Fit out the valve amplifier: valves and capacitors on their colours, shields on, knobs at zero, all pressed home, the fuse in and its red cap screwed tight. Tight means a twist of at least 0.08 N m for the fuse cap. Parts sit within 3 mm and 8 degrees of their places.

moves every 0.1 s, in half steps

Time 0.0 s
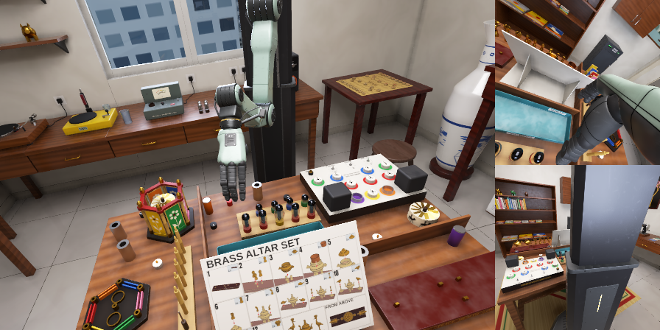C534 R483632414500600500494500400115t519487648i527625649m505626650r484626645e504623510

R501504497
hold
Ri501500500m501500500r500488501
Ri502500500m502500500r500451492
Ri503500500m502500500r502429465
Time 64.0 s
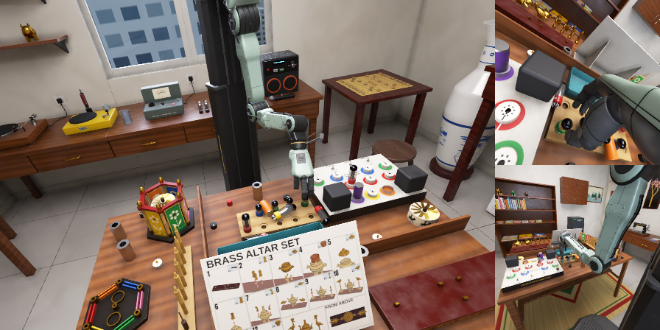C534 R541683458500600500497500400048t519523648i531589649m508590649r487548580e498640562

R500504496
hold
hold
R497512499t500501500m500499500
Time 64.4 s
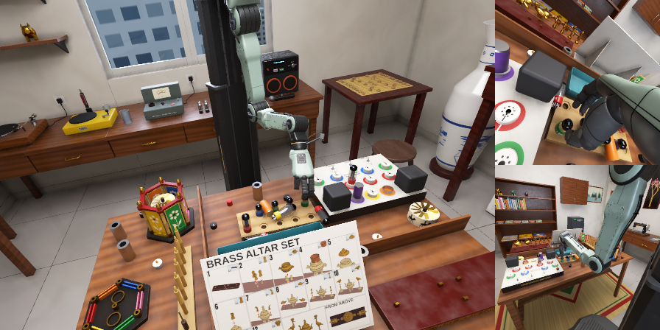C534 R541683457500600500497500400048t519523648i531589649m508590649r487548580e498640562

R496524497499502498500t500504500i500496500m500496500
R496536497
R497544499500500500500t500504500m500496500
R499540498t500503500i500497500m500496500
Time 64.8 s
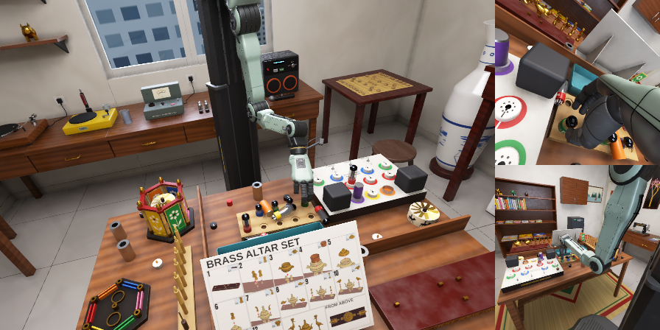C534 R541689457500600500496500400041t520526648i531586649m508586649r487548580e498640563

R499530498t500503500i500497500m500496500
R499518498t500503500
Rt500503500i500499500
Rt501515497i499494499m500493498r500500497
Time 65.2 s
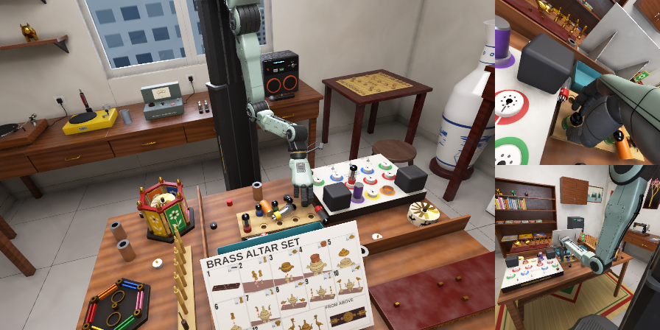C534 R541693457500600500496500400034t520530648i531583649m508582649r487548580e498640564

Rt500501500i500499500m500500501r500501500
Rt500505499i500498500m500498500r500500499
Rt501513497i500494499m500493498r500500498
Rt503529490i499486496m499485494r500500496
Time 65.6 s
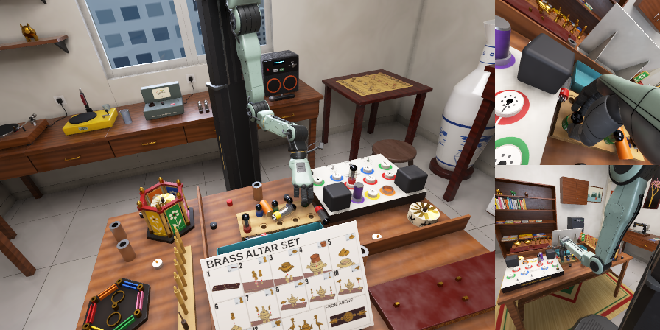C534 R541693457500600500496500400023t520537647i530579649m508579649r487549578e498640564

Rt503531488i498484495m499484493
R496500497t503530488i498484495m499483493r500500497
R498488496r500500497
R499472498r500500497
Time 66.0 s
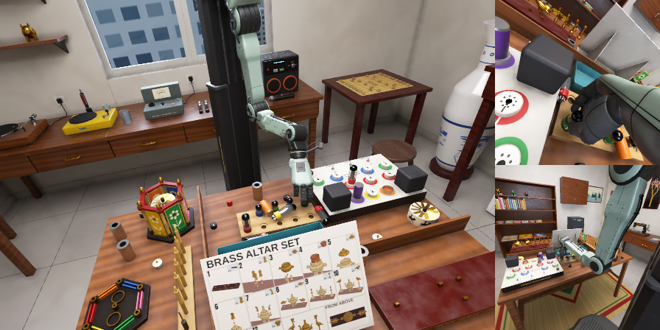C534 R541692457500600500496500400018t521540647i531577649m507577649r487549574e498640564

R501446502500498500500r500501497
R506428506500496500500m500484494r500501497
R518430522500492500500
R531442542502484499500r500501497
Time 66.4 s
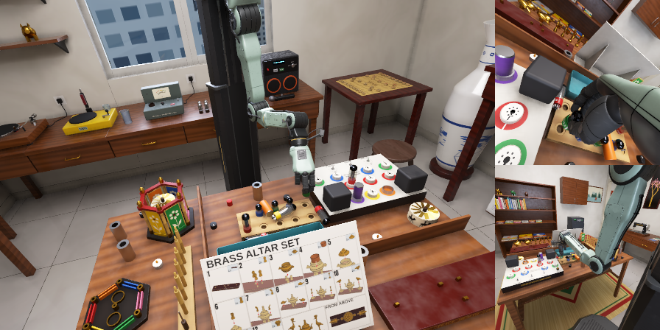C534 R543678460500600499500499400018t521540647i531577649m508577649r487550570e498640564

R543466561502478499500
R551488570501474502500
R554502571501474502500t502530487r500501499
R549510567502476499500
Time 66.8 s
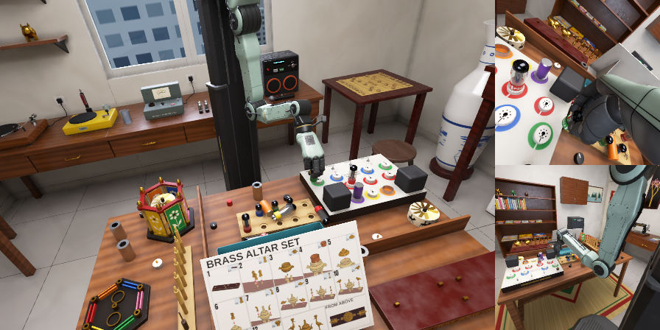C534 R554673475499600499518499402018t521540647i531577649m508577649r487551568e495641571

R533514546502482499500
R518514525502490499500
R507512510
R501506502502498499500
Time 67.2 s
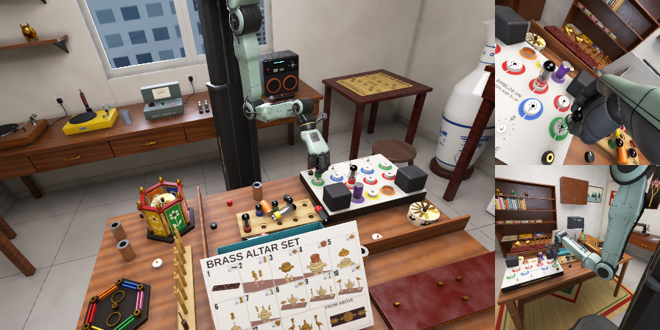C534 R559675482500600499526499403018t521540647i531577649m508577649r487551567e493641574

R499502498502498499500
hold
R497504499
R497506504493496499500
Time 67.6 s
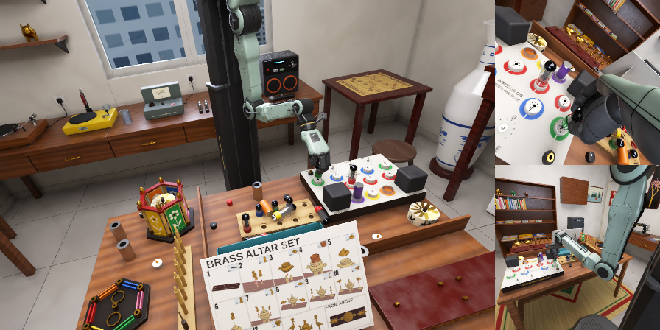C534 R559675482500600500527500404018t521540647i531577649m508577649r487551567e493641574

R499508507486490499500
R498512505t501529488
R497516499497498499500
R499520494
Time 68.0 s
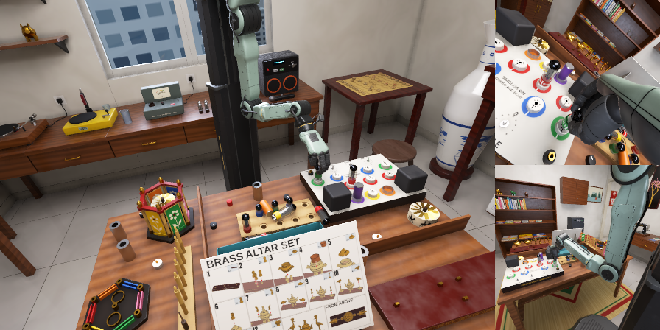C534 R559677483501600493531493405018t521540647i531577649m508577649r487551567e490641578

R499520494
R500514496
hold
hold
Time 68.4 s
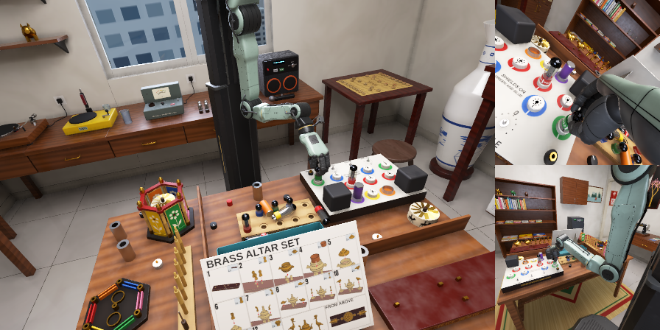C534 R559678483501600493531493405018t521540647i531577649m508577649r487551567e490641578

hold
R499522498
R500534500
R500538500
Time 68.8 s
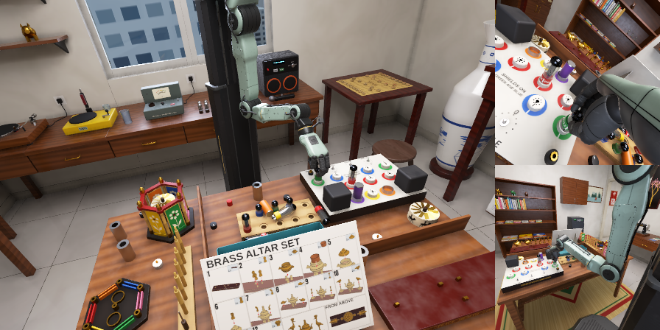C534 R559680483501600492531492405018t521540647i531577649m508577649r487551567e490641578

R497540499t503529488
R499536498
R501534497
R501524497
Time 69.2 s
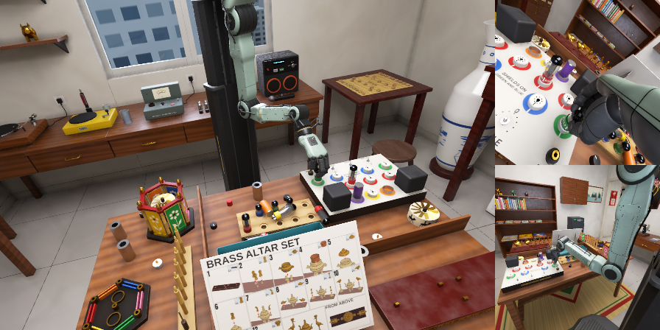C534 R559681483502600492532491405018t521540647i531577649m508577649r487551567e490641578

R501512497
R501512497
hold
R498512496
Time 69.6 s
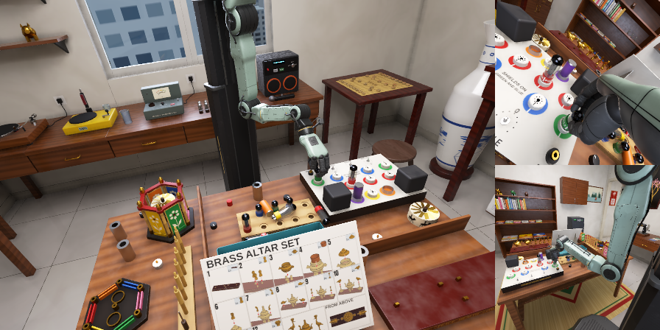C534 R559680483501600492531493405018t521540647i531577649m508577649r487551567e490641578

R498512496
Rt502523492i498489497m500488495
R498510496t500508498i499496499m500496499
R498508496t500499500i500501500m500501500
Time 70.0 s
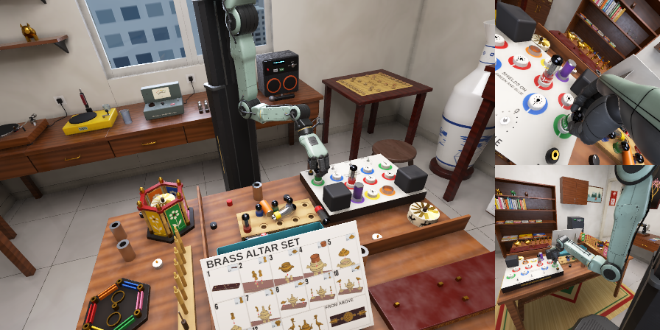C534 R559680483501600493531493405019t521539647i531577649m508577649r487551567e490641578

R501506497
Ri500501500m500501500
R499504498t500499500
R498500496t500498500i500503500m500503500
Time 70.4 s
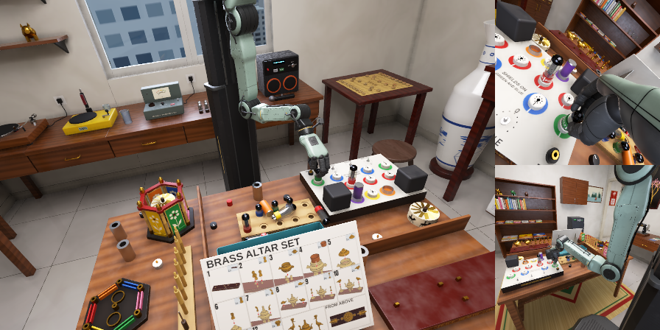C534 R559680483501600493531493405023t521537647i531579649m508579649r487551567e490641578

R497488495t499491500i500508500m500507500r500499503
R492474493t499489501i499510501m500509500r500497507
R474468480500498500500t499491501i500506501m500505500r500498509
R452470464503496501500r500498508
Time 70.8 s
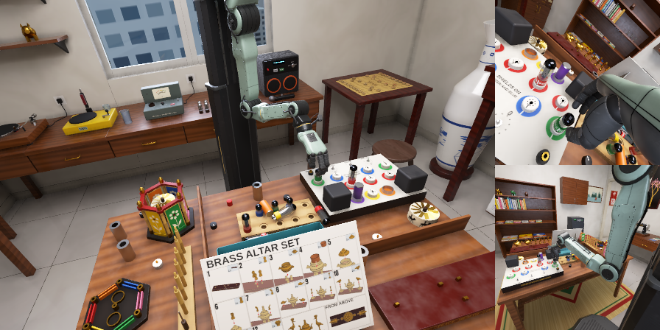C534 R556674481500600493532493406042t520527648i531588650m508587649r487549575e491641577

R431484451503494501500i500498500r500500505
R415496441502492499500r500500503
R405504437503490501500r500500502
R404506433503490501500
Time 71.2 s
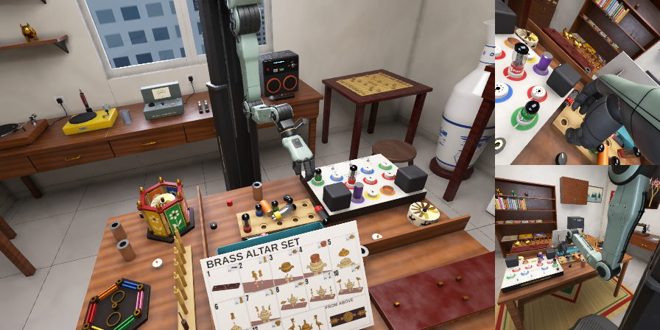C534 R538673468501600495539495408042t520526648i531586650m508587649r487548579e492641575

R406506434503492501500
R409506435501492502500
R412506436501492502500
R416508436502492504500
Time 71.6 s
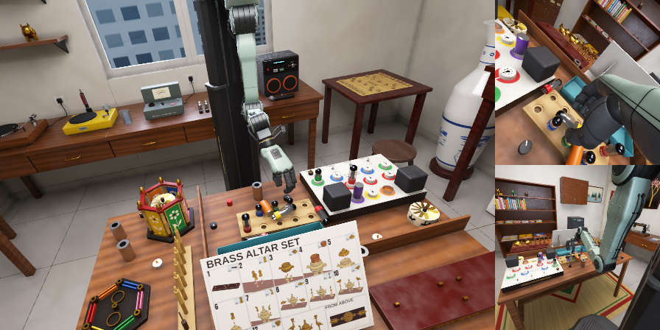C534 R517673454501600497545497411042t520526648i531586650m508587649r487548580e493640564

R416508436502492504500
R418506435502492504500
R418506435501492502500
R419506437501492502500
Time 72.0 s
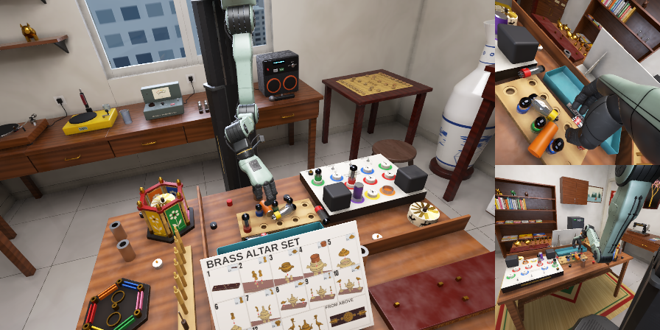C534 R497674440501600498551498414042t520526648i531586650m508587649r487548580e489637549

R420506438502492504500
R423506439503492501500
R437506454503494501500
R457504471
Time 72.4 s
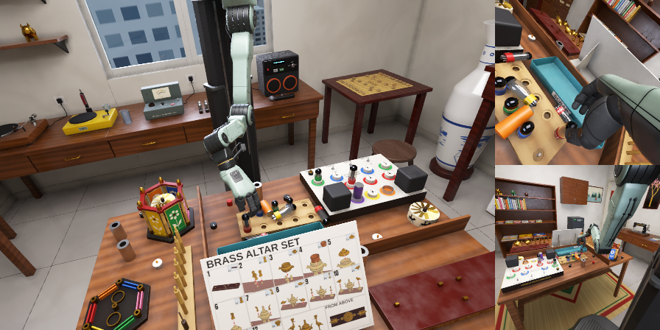C534 R482675429500600501556500417042t520526648i531586650m508587649r487548580e482631533

R479504486498498501500
R494502494
hold
hold
